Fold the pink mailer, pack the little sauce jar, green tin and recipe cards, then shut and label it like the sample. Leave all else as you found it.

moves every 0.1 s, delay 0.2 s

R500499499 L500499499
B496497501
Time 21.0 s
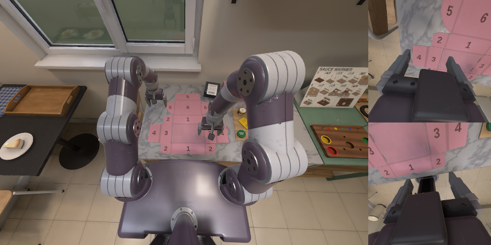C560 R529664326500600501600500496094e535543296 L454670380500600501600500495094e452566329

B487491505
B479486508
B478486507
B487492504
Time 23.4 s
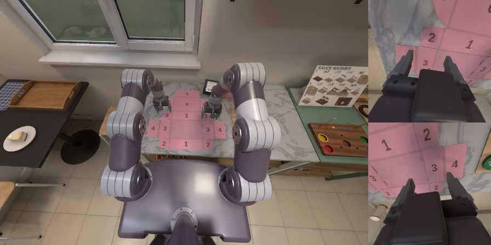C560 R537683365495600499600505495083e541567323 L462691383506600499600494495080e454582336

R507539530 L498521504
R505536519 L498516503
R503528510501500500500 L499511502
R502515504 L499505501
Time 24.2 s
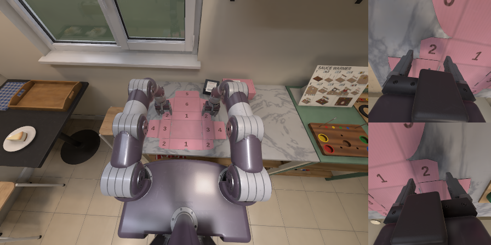C560 R542704383493600500600507496080e545596335 L462704387507600500600493495080e454596339

hold
hold
R500498498 L500498498
hold
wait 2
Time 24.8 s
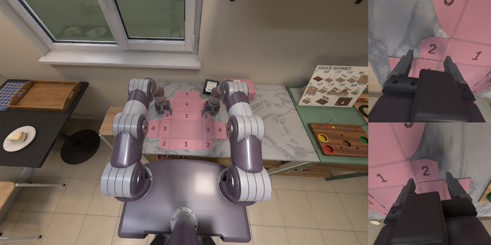C560 R542704383493600500600507496080e545596335 L462704386507600500600493495080e454596339

R499508500 L500507499
R498515501 L500514499
R498515501 L500514499
R499512500 L500511499
R499510499 L500509498
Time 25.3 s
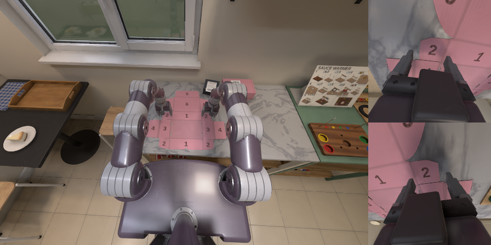C560 R541707383493600500600507496080e545599335 L462707386507600499600493495080e454599340

R500508499 L500508498
R500505499 L500504499
hold
hold
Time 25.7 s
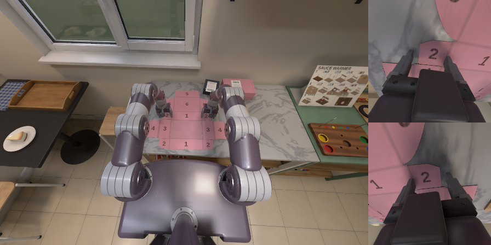C560 R541712383493600500600507496080e544604336 L462712386507600499600493495080e454603340

R498502499500500501500 L504502499
R495501499 L508502499
R492501499 L510501499
R491501499 L510501499
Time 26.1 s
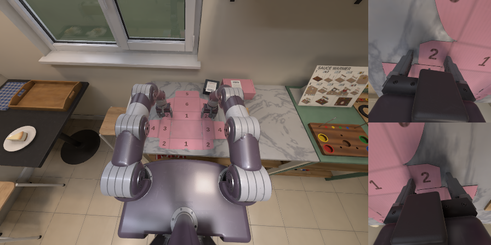C560 R541712384494600501600506496081e544604336 L462712387506600500600494496081e455603341

R491501499 L508501498
R493500499 L507501498
R496499499 L505499498
R496496499 L504497499
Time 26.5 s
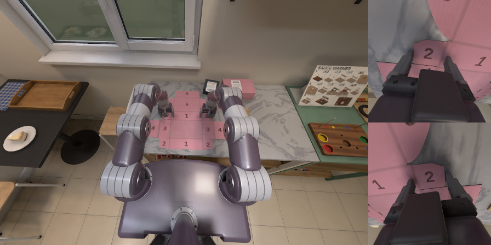C560 R538712384495600501600505495081e542604336 L465712387505600500600495496081e457603340

R496492499 L504493499
R495489499 L505488498
R493485499 L506485498500500498500
R491483499 L508484499
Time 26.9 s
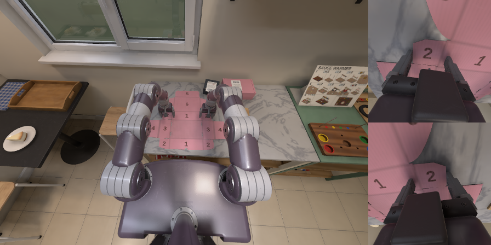C560 R538711383494600500600506496082e542603335 L466711386505600500600495495083e457602339

R489483499 L511483499
R487485499 L513484499
R490491499 L510491499
L506498499
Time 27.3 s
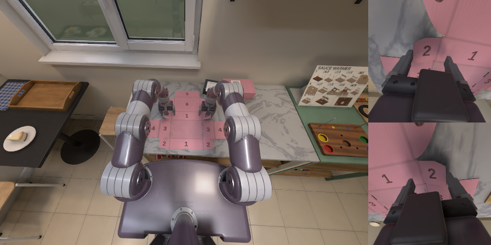C560 R536704384495600501600505496083e541597335 L468704386505600500600495496083e458596339

hold
L504502499
R498503499 L503503499
R504507499 L496506499
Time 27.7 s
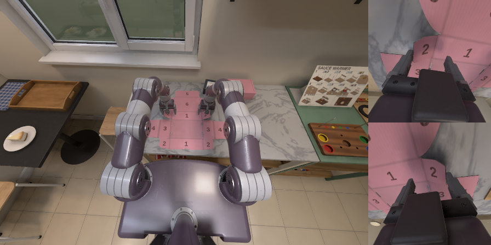C560 R534701384495600500600505496082e540595335 L469701386505600500600495496082e459594339

R511511498 L489511499
R512517498 L488517499
R510519498 L490519499
R505517498 L495517498
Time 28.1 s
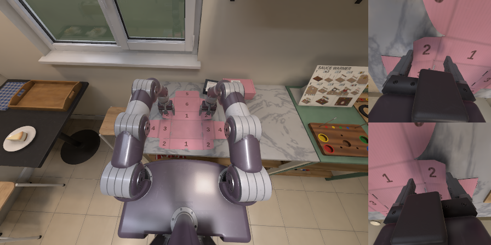C560 R537705384494600500600506496080e541597335 L466705386506600500600494495080e458596339

R500513498 L500513498
R495506499500500502500 L505506499500500498500
R492498500500500505500 L508498499500500495500
R492490500501500510500 L508491499500500490500
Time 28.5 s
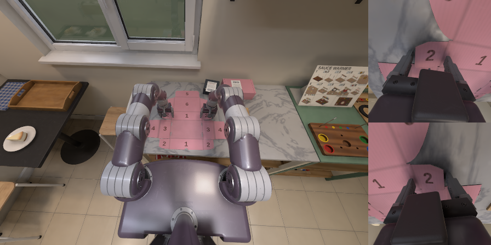C560 R539712383493600500600507496081e543604336 L465712386507600499600493496081e456603340

R493482500501500514489 L507483499499500486489
R492476499501500516500 L508476499499500484500
R488476499500500516468 L512476498500500484477
R486481500500500510500 L514481499500500490500
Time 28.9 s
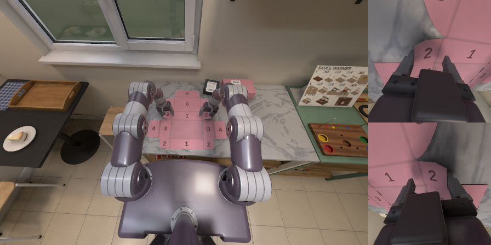C560 R536707384478597501597522496071e546601335 L467706386522597499597478496071e453600340

R482488500500500504485 L517487499500500496485
R478494500500500499500 L521494499500500501500
R475500499500500497500 L525500498500500503500
R472507499500500498500 L529507498
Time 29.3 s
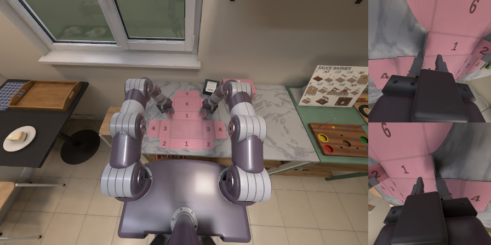C560 R529700384467594501594534496035e548596334 L474700386534594499594466496035e451595339

R470514500 L530514497500500501500
R476519500 L524519498
R484519500 L516520499
R492512499 L507512499
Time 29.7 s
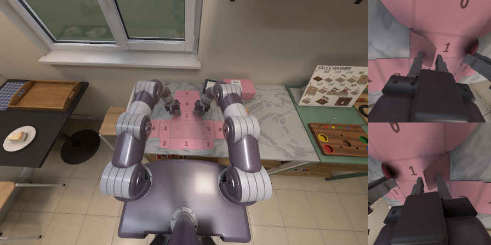C560 R517705384469595501595531496035e539599335 L486704385530595498595470496035e460598339

R499501499 L500500499
R507486499 L492486499
R516475498500500499509 L484475499500500501509
R525466494500500496500 L475466496500500503500
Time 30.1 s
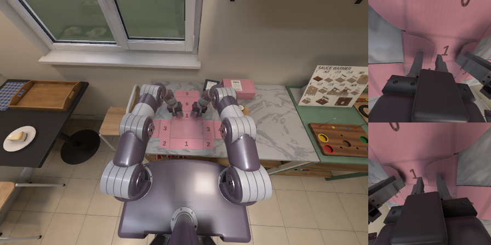C560 R515708384469595501595531496035e537604335 L489707385531595498595469496034e462603339

R531462488500500494510 L469463490500500506515
R531469475499500492500 L468469477500500508500
R527480462499500492507 L471479465500500508507
R520493453499500493500 L477493455500500507500
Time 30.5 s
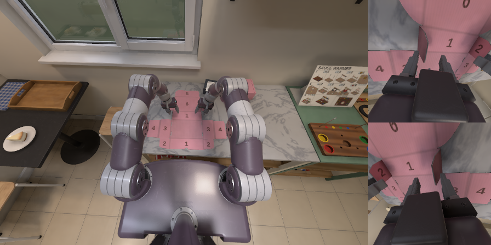C560 R526694381475597502597525496054e541590333 L477694382525597499597475496054e458589337

R514503448499500494507 L483503449499501506507
R511508446499500495500 L486508446499501505500
R510509446499499495508 L486509446500500505507
R511509445499499495500 L486508446500500505500
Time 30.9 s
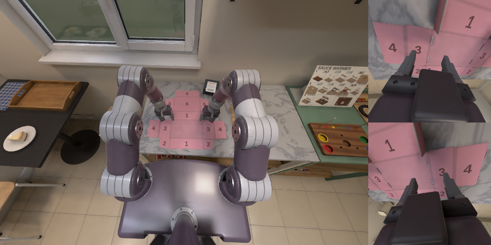C560 R534692361484599501599516495068e543576326 L468692363516599500599484495068e455575331

R510510447500500495504 L486509447499500504505
R509518454500500496500 L488518454499500504500
R507526463499500497500 L491527463500500504500
R504530478 L495531478
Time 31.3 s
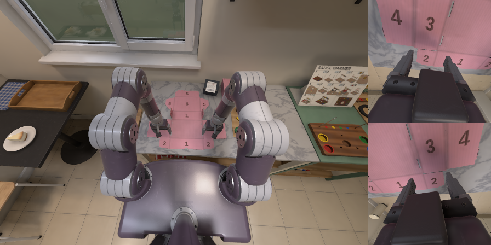C560 R538697339491600501599509496080e543572320 L462697341510600500599490496080e454572325

R501529492 L498529492
R500522498 L500522498
R500514499 L500514498
R500506499 L500506498
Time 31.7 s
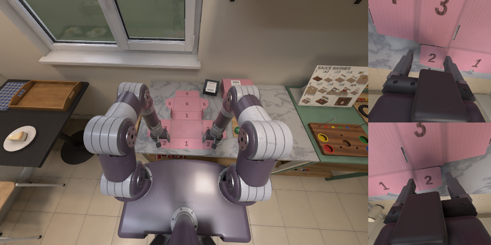C560 R539710331493600500600507495080e543583317 L460710334507600500600493496080e454583321

hold
hold
hold
hold
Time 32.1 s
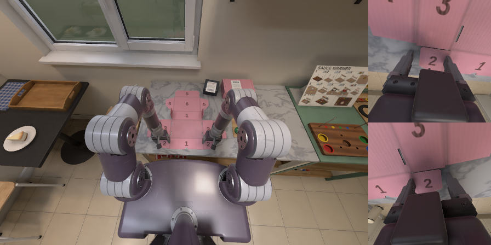C560 R539713332493600500600507496080e543587317 L460712334507600500600493496080e454587321

R497500499 L505500499
R495500499 L509500499
R493500500500499501500 L510500499
R492500500 L509500500
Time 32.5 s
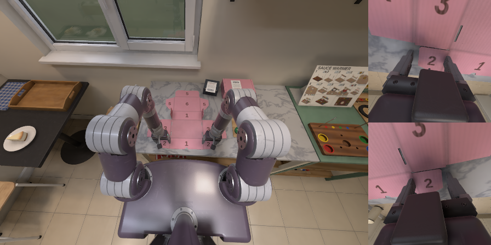C560 R539712331494600500600506495080e543587317 L461712334506600500600494496081e455587321

R492500500 L508500501
R494500500 L506500501
R495498500 L504498500
R496496500 L504496500
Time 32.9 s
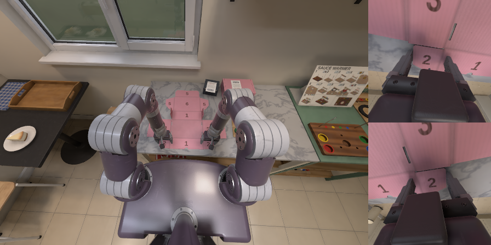C560 R536713332494600501600506496082e541587318 L464712334506600500600494496082e458587322

R496492500 L505492500
R495488500 L505488500500500498500
R493485500 L507485501
R491484501 L509484501
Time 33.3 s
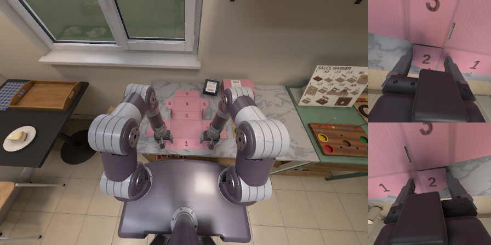C560 R536711331494600501600506496082e540585317 L464710334505600500600495496083e459585321

R489483501 L511483500500500498507
R487484501 L513484500
R489491501500500502500 L510491500
L506498501
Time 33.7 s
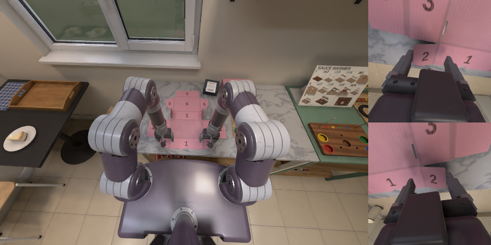C560 R534703331495600500600505496082e538579318 L466703334504600500600496496082e461579322

hold
hold
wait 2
R504505501 L496505501
R511510500 L489511501
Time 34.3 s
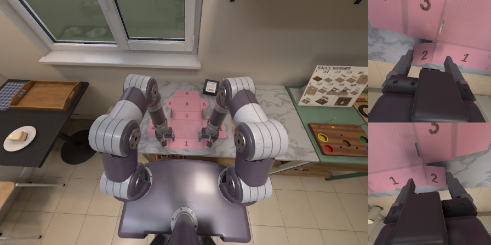C560 R532702332496600501600504496082e536576319 L467702334504600500600496496082e462576322

R512516500 L488516501
R509519500 L490519499
R504517499 L495517499500500500500
R500512499 L500513499
